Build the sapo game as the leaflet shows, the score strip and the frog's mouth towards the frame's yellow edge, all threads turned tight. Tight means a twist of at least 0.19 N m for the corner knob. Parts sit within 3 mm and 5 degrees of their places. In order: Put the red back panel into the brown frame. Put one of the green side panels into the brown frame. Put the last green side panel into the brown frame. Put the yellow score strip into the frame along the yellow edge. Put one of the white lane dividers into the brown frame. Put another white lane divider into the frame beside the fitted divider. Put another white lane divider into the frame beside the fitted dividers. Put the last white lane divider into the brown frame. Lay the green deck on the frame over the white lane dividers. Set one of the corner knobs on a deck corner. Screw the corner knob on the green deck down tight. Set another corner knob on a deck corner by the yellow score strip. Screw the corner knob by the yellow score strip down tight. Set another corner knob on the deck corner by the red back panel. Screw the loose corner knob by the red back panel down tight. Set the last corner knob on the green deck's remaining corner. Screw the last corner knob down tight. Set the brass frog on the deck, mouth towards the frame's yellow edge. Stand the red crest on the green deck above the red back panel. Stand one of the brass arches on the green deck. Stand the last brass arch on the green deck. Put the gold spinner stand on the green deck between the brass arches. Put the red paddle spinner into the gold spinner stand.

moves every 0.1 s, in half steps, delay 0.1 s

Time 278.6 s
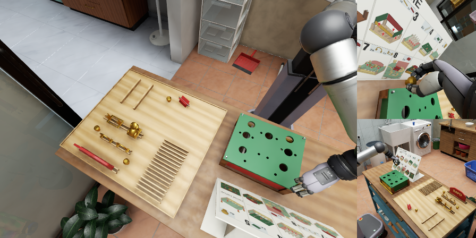C561 R587643270500600500409500459018t513523604i520553605m505554605r491536547e577563341

hold
R499498502
hold
hold
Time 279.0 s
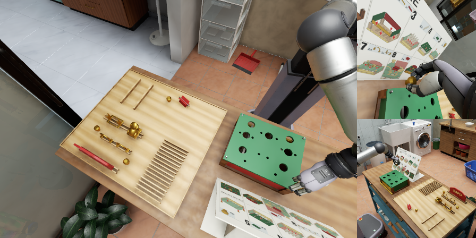C561 R585643271500600500409500460018t513523604i520553605m505554605r491536547e577564341

hold
hold
R519502505500508500500
R536510507500514500500
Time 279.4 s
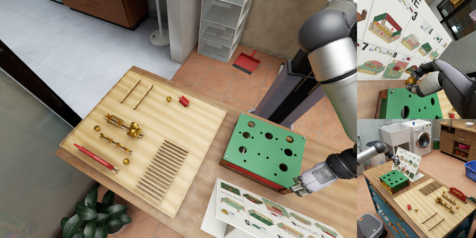C561 R586643271500600500409500460018t513523604i520553605m505554605r491536547e577564341

R544522508500518500500
R539530509500516500500
R525526508t500516495r500501500
hold
